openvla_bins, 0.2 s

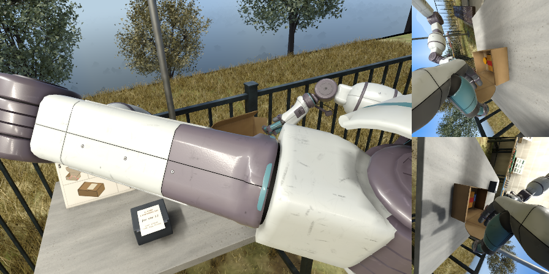R 290 -56 1139, -54 19 82, -60 59 -53, 58, tips 21 19 153, 30 97 155, 6 97 155. L -32 44 1032, -1 3 100, -99 -10 0, 58, tips 21 -19 153, 30 -97 155, 6 -97 154. Base. Camera 722, -10 -86 -49

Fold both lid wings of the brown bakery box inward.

117 124 137 125 131 128 125 128 128 128 128 128 128 128 128 128 128 122 138 126 128 128 124 128 128 128 128 128 128 128 128 128 128 128 128
